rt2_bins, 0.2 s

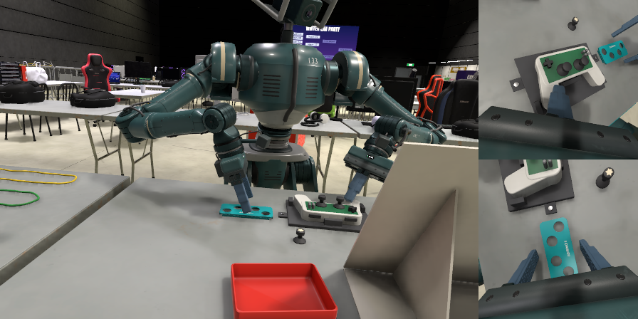R 397 -164 34, 7 35 -93, 98 -20 0, 79. L 408 92 49, 28 -54 -79, -72 -66 20, 0. Base. Camera 1092 -288 330, -95 14 -27, 13 99 5

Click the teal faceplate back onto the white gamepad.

0 128 128 126 128 128 128 73 128 128 128 128 128 128 254 128 128 128
